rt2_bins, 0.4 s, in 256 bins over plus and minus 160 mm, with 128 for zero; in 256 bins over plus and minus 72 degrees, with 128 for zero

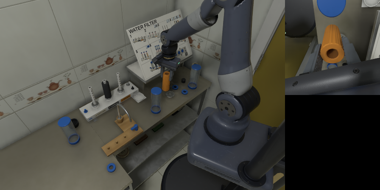R 389 -167 1000, 1 -1 -100, 99 -14 1, 39. Base. Camera 141 544 1614, 35 -62 -71, -89 -46 -3

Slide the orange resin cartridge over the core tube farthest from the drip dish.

0 179 131 182 128 128 128 185 128 128 128
